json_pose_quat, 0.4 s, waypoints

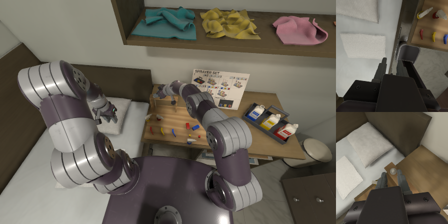R 605 155 223, 35 61 -71, 87 -50 -1, 30. L 330 360 286, -1 0 -100, 0 -100 0, 30. Base. Camera 13 10 909, 55 6 -84, 11 -99 0
{"right": {"position": [0.605, 0.155, 0.223], "rotation": [0.193, -0.802, -0.461, -0.327], "gripper": 0.030}, "left": {"position": [0.330, 0.360, 0.286], "rotation": [0.002, 1.000, -0.002, -0.006], "gripper": 0.030}, "base": [0.000, 0.000, 0.000]}

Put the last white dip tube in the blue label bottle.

{"right": {"position": [0.621, 0.180, 0.192], "rotation": [0.192, -0.799, -0.465, -0.329]}}
